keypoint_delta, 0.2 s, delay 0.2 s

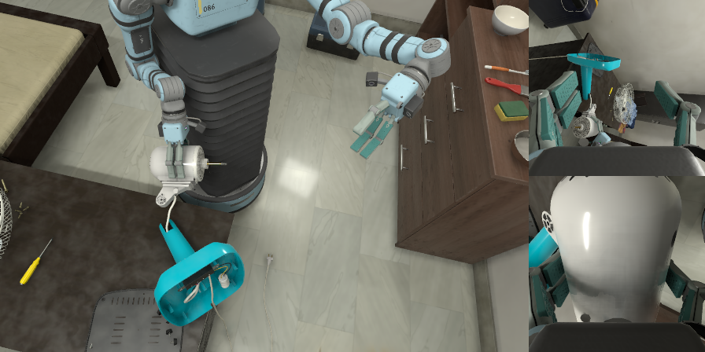R -171 873 498, 8 86 -50, 8 49 87, 105. L 244 543 387, -63 38 -68, -37 -92 -17, 96. Camera 966, 7 88 48, 100 -9 0

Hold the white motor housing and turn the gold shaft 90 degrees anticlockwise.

R451524513498484496476493468 L500499502500500500500500499
